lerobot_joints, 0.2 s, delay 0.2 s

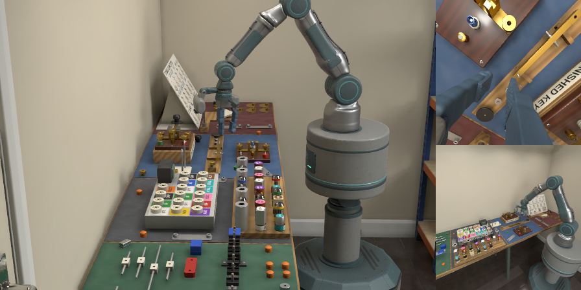R joints -4 26 111 1 40 77, 538 40 834, 4 1 -100, 96 28 4, 31. Torso joints 63. Base. Camera 842 2542 1626, -11 -94 -32, -99 12 -1
{"j1.pos": -4.2, "j2.pos": 26.5, "j3.pos": 111.4, "j4.pos": 0.9, "j5.pos": 39.8, "j6.pos": 77.0, "grip.pos": 34, "t1.pos": 63.3, "forward.pos": 0.0, "left.pos": 0.0, "turn_left.pos": 0.0}

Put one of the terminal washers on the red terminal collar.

{"j1.pos": 3.1, "j2.pos": 29.6, "j3.pos": 107.7, "j4.pos": -1.0, "j5.pos": 38.5, "j6.pos": 95.6, "grip.pos": 34, "t1.pos": 63.3, "forward.pos": -0.1, "left.pos": -0.1, "turn_left.pos": 0.0}
